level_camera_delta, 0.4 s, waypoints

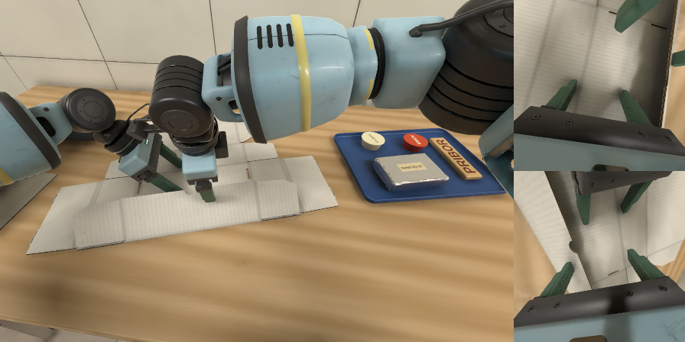R -98 330 328, -6 94 34, -16 -34 93, 98. L -180 384 368, 51 86 10, 18 0 -98, 79. Base. Head -10 45. Camera 1202, 0 71 71, 100 0 0

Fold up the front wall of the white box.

R501501503501500500499 L501510498500501501501 B500500500
